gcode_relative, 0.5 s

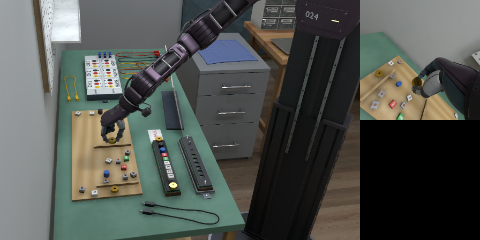R 441 -466 143, 0 -1 -100, 77 -64 1, 9, tips 13 24 104, 13 55 105, 6 37 53, -8 35 48, -18 35 43. Base. Camera 1223 226 896, -73 -42 -54, -54 84 7

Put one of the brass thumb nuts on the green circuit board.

G91 G1 X-124.1 Y43.1 Z-25.8 A0.0 B-0.1 C16.1 S0.0
